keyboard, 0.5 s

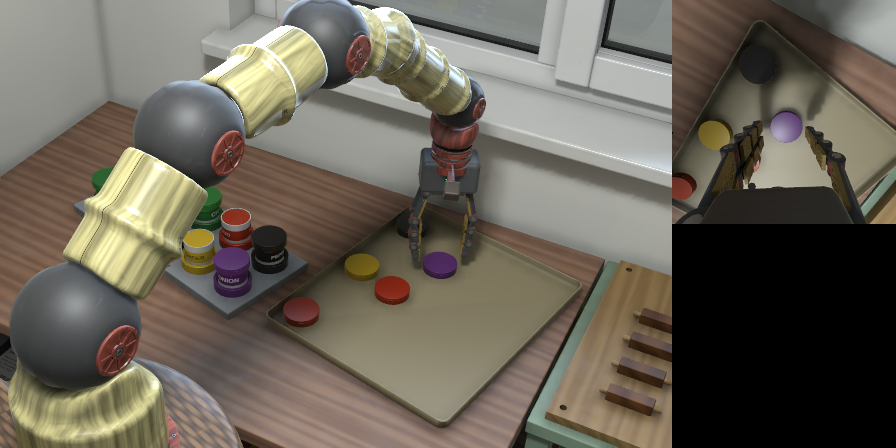R 199 1062 1347, -1 100 -1, 100 1 -1, 68. Base. Camera 1117, 1 60 80, 100 -2 0

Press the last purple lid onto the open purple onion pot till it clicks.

> d2 f8 s1
